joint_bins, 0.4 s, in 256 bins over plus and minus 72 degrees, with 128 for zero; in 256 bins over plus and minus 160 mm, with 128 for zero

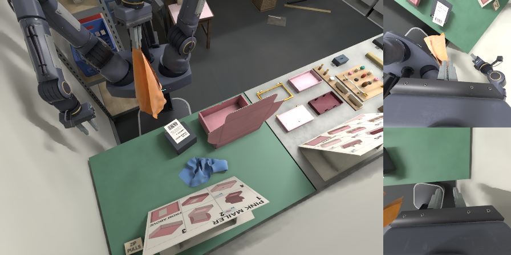R joints -33 14 -39 113 -11 46 -14, 423 -249 1039, 16 5 -99, 25 -97 0, 30. L joints -63 0 -6 92 -14 89 100, 276 22 1295, 20 -20 -96, 67 -69 28, 2. Torso joints 562. Base. Camera 857 116 1754, -45 6 -89, 19 98 -3

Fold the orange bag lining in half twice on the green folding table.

128 128 128 128 128 128 128 70 128 128 128 128 128 128 128 10 128 128 128 128
